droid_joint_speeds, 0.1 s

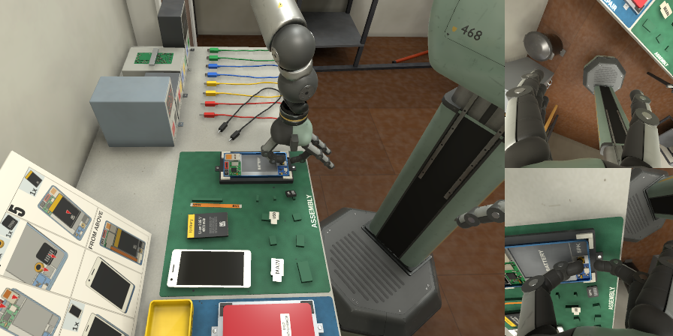R joints 94 47 -119 130 -67 -13 21, 359 -212 22, -2 1 -100, -84 54 3, 13, tips 0 -16 129, 23 103 129, 0 14 130, -23 102 129. L joints 139 49 -120 139 -73 27 -94, 367 222 255, 0 0 -100, 0 -100 0, 126, tips 0 76 145, 23 -74 147, 0 -74 147, -23 -74 147. Torso joints 749. Base. Camera 744 167 625, -38 -52 -76, -82 56 3

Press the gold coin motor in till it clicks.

[-0.10, -0.03, -0.03, -0.09, 0.06, -0.08, -0.06, 0.89, 0.000, 0.000, 0.000, 0.000, 0.000, 0.000, 0.000, 0.000, 0.000, 0.000, 0.000, 0.000, 0.00, 0.00, 0.00, 0.00, 0.00, 0.00, -0.01, 0.00, 0.000, 0.000, 0.000, 0.000, 0.000, 0.000, 0.000, 0.000, 0.000, 0.000, 0.000, 0.000, 0.000, 0.000, 0.000, 0.00]
